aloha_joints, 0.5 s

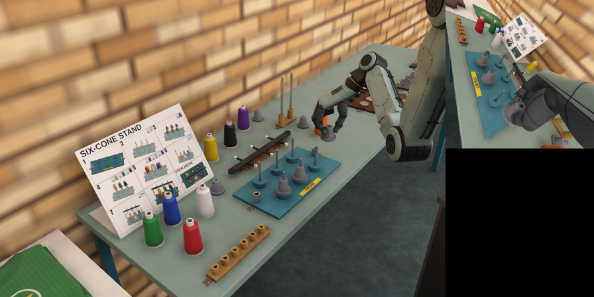R joints 21 8 107 40 -106 -69, 514 -31 976, 1 1 -100, 46 89 2, 23, tips 19 35 149, 31 76 150, 8 77 149, -13 52 67. Torso joints 774. Base. Camera -505 753 1667, 80 -29 -52, -38 -92 -7
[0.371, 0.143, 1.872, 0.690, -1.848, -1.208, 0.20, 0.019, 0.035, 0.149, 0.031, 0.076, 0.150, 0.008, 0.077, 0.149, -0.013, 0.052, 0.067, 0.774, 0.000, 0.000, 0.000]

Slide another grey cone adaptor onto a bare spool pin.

[0.239, 0.062, 2.004, 0.673, -1.816, -1.076, 0.07, 0.021, 0.046, 0.146, 0.030, 0.070, 0.148, 0.008, 0.073, 0.147, -0.013, 0.051, 0.068, 0.774, 0.000, 0.000, 0.000]
